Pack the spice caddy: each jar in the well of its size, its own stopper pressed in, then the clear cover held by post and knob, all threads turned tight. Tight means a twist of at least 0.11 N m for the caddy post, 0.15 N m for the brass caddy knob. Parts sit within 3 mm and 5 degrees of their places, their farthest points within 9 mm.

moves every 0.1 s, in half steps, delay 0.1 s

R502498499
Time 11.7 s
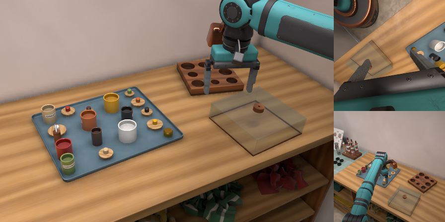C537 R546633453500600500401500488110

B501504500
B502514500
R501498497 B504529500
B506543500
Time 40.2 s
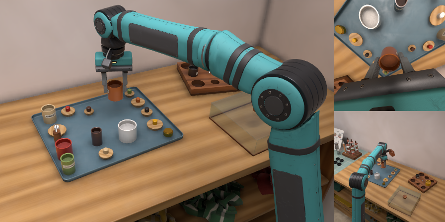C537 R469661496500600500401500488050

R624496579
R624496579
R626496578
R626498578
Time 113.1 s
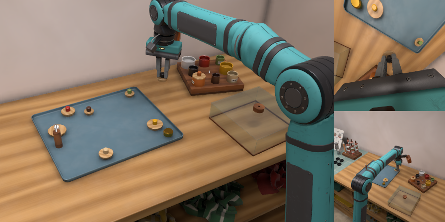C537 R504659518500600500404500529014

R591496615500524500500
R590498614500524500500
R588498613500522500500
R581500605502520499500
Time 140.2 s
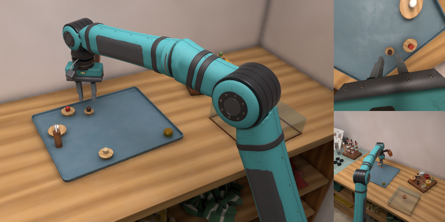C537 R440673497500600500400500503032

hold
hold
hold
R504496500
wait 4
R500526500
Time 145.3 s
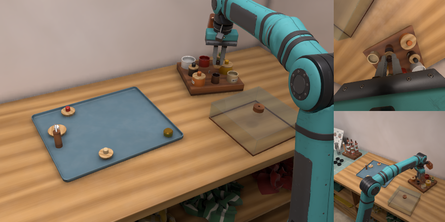C537 R555662545500600500400500503015

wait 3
R499498498
hold
hold
R499518498
R499538498
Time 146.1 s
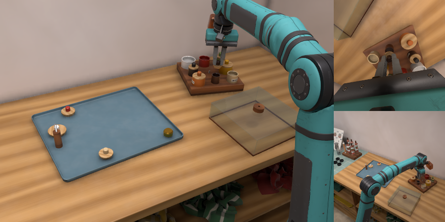C537 R555662545500600500400500503015

R499552498
R499552498
R499544498
R501538497
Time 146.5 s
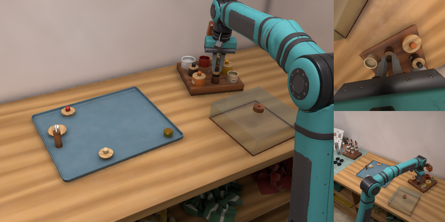C537 R555670545500600500400500503015

R501534497
R501534497
R502536499
hold
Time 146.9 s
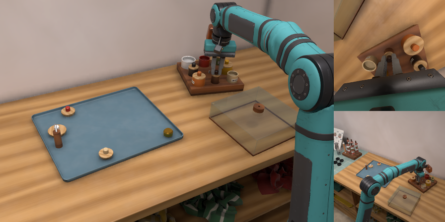C537 R555672545500600501400500503015

R500534500
hold
hold
R499518498
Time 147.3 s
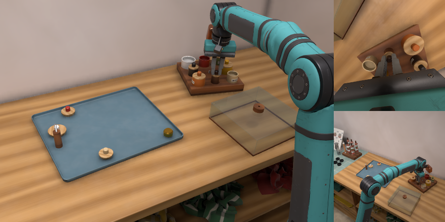C537 R555672545500600501400500503015

R499504498498500501513
R501500497
R501500497
hold
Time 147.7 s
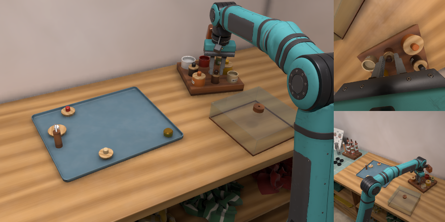C537 R554672545500600499400500503027

R501496497
R501476497
R500454496
R491436487
R479434472502500499504
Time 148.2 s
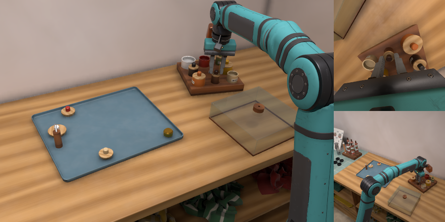C537 R554669545500600500400500503028

R453446445500498500500
R427460420
R410474400
R401484391500498500500
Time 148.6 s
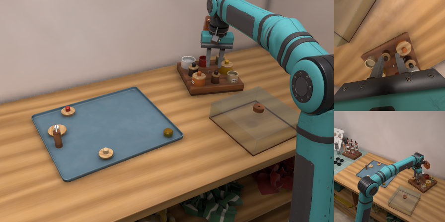C537 R548661539500600500400500503032

R400492389
R400496389500498500500
R400498389
R400498389501496502500
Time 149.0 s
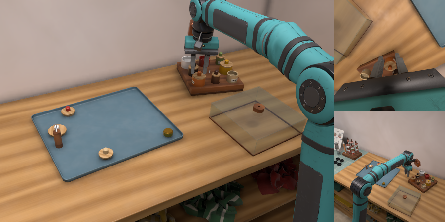C537 R530660519501600500400501502032

R400496389
R400498389499496503500
R400496389
R398498390498498501500
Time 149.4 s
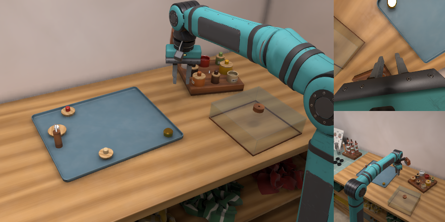C537 R516659504500600501400500500032

R397496388
R399496387498498501500
R400498389
R400498389498496501500
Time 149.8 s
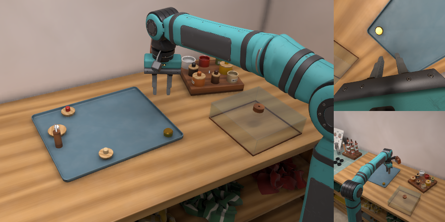C537 R497659484501600500400501499032

R400498389
R399498387
R400502389501498502500
R400508389
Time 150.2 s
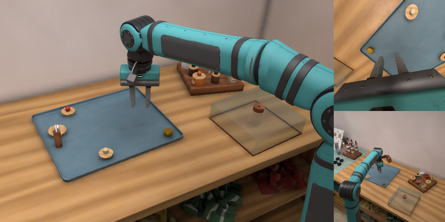C537 R483660468501600500400501497032

R403526394499496503500
R411542402
R430558423
R453564447
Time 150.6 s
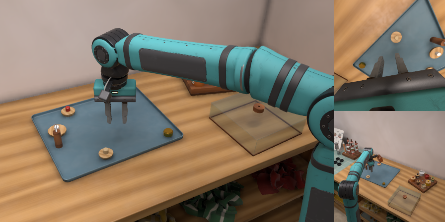C537 R467663451500600500400500496032

R477554471
R489536487
R497518495
R501506497
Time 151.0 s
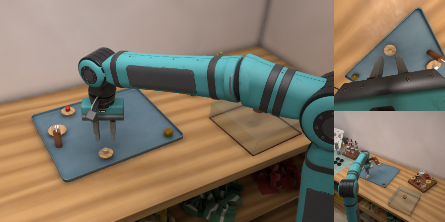C537 R461672445500600500400500495032

hold
hold
hold
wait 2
R501526502
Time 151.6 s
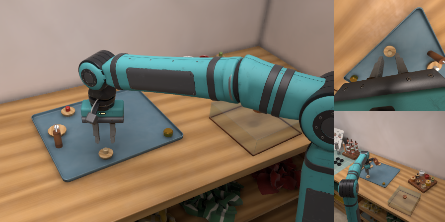C537 R461674445500600500400500495032

R499552503
R499566503
R501560502
R502538499
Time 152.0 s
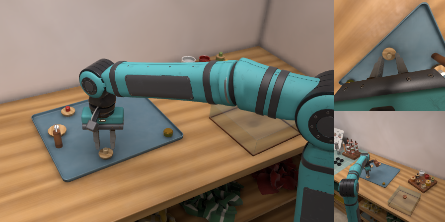C537 R461681445500600500400500495032

hold
hold
R502498499502500499468
hold
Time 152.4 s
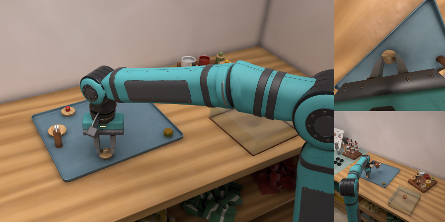C537 R461685445500600500400500495029

hold
hold
R502494499
R502472499
R505444502
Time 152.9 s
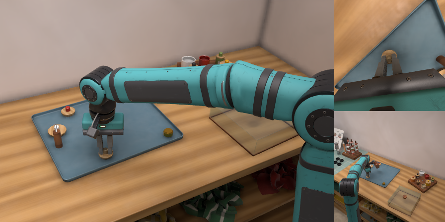C537 R461685445500600500400500495014

R517410512
R532386524
R555384547
R575398565
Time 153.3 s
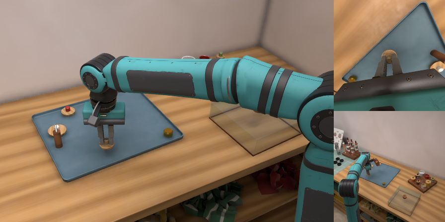C537 R463674447500600500400500495014

R593426583
R602450592
R609472597500500500500
R613484600
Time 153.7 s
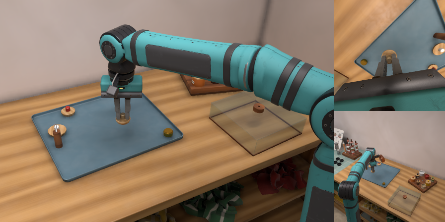C537 R477660461500600500400500495014

R615494601
R616498603
R614500602
R614498604
